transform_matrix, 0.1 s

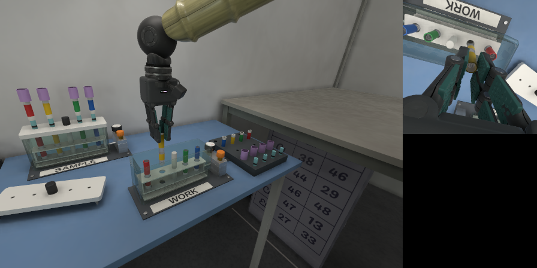R 708 45 1040, 0 1 -100, -2 100 1, 15. Camera 272 218 1244, 74 -53 -40, -56 -83 6
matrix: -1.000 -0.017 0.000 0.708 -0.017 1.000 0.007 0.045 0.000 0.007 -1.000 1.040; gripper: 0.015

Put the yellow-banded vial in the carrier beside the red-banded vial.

matrix: -1.000 -0.017 0.003 0.708 -0.017 1.000 0.006 0.045 -0.003 0.006 -1.000 1.027; gripper: 0.009
